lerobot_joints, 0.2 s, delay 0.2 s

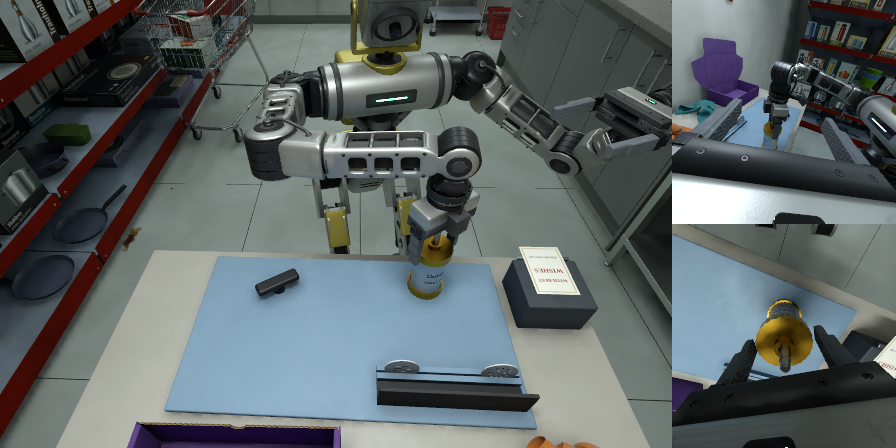R joints 101 15 -88 84 -80 96 -129, 455 -17 127, 0 0 -100, -33 95 0, 79. L joints 52 40 0 93 -55 89 -37, 436 207 331, 6 -100 -7, -100 -6 -3, 110. Torso joints 295. Base. Camera 873 -277 660, -69 13 -71, 20 98 -2
{"right_j1.pos": 100.7, "right_j2.pos": 14.6, "right_j3.pos": -88.0, "right_j4.pos": 83.6, "right_j5.pos": -80.0, "right_j6.pos": 96.0, "right_j7.pos": -129.4, "right_grip.pos": 72, "left_j1.pos": 51.7, "left_j2.pos": 39.8, "left_j3.pos": -0.3, "left_j4.pos": 93.1, "left_j5.pos": -55.4, "left_j6.pos": 89.0, "left_j7.pos": -37.2, "left_grip.pos": 100, "t1.pos": 294.6, "forward.pos": 0.0, "left.pos": 0.0, "turn_left.pos": 0.0}

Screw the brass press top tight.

{"right_j1.pos": 99.6, "right_j2.pos": 14.5, "right_j3.pos": -86.7, "right_j4.pos": 83.5, "right_j5.pos": -81.2, "right_j6.pos": 96.9, "right_j7.pos": -153.6, "right_grip.pos": 27, "left_j1.pos": 51.7, "left_j2.pos": 39.8, "left_j3.pos": -0.3, "left_j4.pos": 93.1, "left_j5.pos": -55.4, "left_j6.pos": 89.0, "left_j7.pos": -37.2, "left_grip.pos": 100, "t1.pos": 294.6, "forward.pos": -0.2, "left.pos": 0.0, "turn_left.pos": 0.0}
